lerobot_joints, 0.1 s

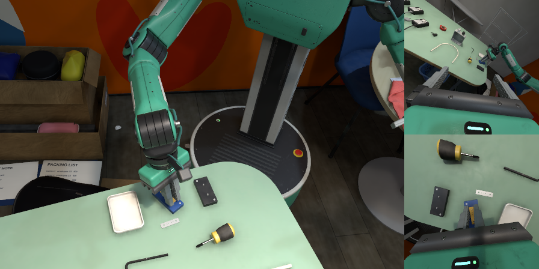R joints 63 9 -48 63 -123 93 -33, 745 -36 32, 8 26 -96, 95 -32 -1, 11. L joints 16 46 24 118 -89 81 1, 541 393 259, 65 -66 -38, -54 -75 37, 110. Torso joints 607. Camera 1179 172 828, -61 -22 -76, -43 90 9
{"right_j1.pos": 62.9, "right_j2.pos": 8.9, "right_j3.pos": -48.1, "right_j4.pos": 62.5, "right_j5.pos": -123.2, "right_j6.pos": 92.8, "right_j7.pos": -32.9, "right_grip.pos": 10, "left_j1.pos": 15.6, "left_j2.pos": 45.6, "left_j3.pos": 24.3, "left_j4.pos": 117.7, "left_j5.pos": -88.6, "left_j6.pos": 80.6, "left_j7.pos": 0.5, "left_grip.pos": 100, "t1.pos": 607.1}

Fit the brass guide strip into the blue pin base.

{"right_j1.pos": 62.7, "right_j2.pos": 8.8, "right_j3.pos": -48.2, "right_j4.pos": 62.2, "right_j5.pos": -123.3, "right_j6.pos": 92.4, "right_j7.pos": -33.0, "right_grip.pos": 0, "left_j1.pos": 15.6, "left_j2.pos": 45.6, "left_j3.pos": 24.3, "left_j4.pos": 117.7, "left_j5.pos": -88.7, "left_j6.pos": 80.6, "left_j7.pos": 0.5, "left_grip.pos": 100, "t1.pos": 607.2}
